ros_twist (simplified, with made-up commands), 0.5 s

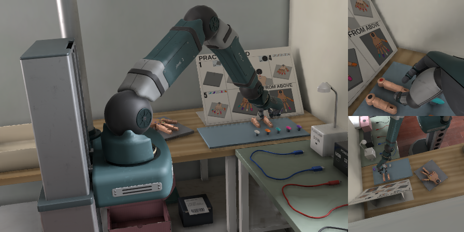R 604 477 54, 0 60 -80, 100 0 0, 12, tips 15 27 124, 15 66 125, 6 43 74. Base. Camera 23 -950 591, 14 94 -32, 98 -17 -6

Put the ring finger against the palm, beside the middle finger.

twist: {linear: {x: 0.005, y: 0.007, z: -0.007}, angular: {x: 0.01, y: 0.01, z: -0.01}}
gripper: {position: 0.013}
thumb: {thumb_x: 0.000, thumb_y: 0.000, thumb_z: 0.000}
index: {index_x: 0.000, index_y: 0.000, index_z: 0.000}
middle: {middle_x: 0.000, middle_y: 0.000, middle_z: 0.000}
cmd_vel: {linear: {x: 0.000, y: 0.000}, angular: {z: 0.000}}
